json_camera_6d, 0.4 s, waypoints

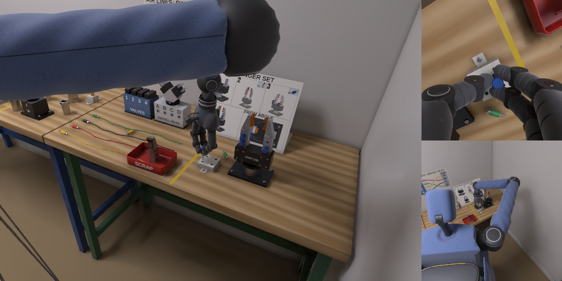R -24 31 1044, -7 83 56, -54 -50 68, 0, tips 0 -9 176, 15 12 178, -15 8 178. Base. Camera 673, 5 -84 -54
{"arm": {"position": [-0.024, 0.031, 1.044], "rotation": [-0.838, 0.252, -0.484, -0.540, -0.502, 0.675], "gripper": 0.000, "thumb": [0.000, -0.009, 0.176], "index": [0.015, 0.012, 0.178], "middle": [-0.015, 0.008, 0.178]}, "base": [0.000, 0.000, 0.000]}

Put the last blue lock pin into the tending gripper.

{"arm": {"position": [-0.017, 0.014, 1.022], "rotation": [-0.841, 0.311, -0.443, -0.540, -0.539, 0.647], "gripper": 0.000, "thumb": [0.000, -0.001, 0.173], "index": [0.015, 0.006, 0.176], "middle": [-0.015, 0.003, 0.176]}, "base": [0.000, 0.000, 0.000]}
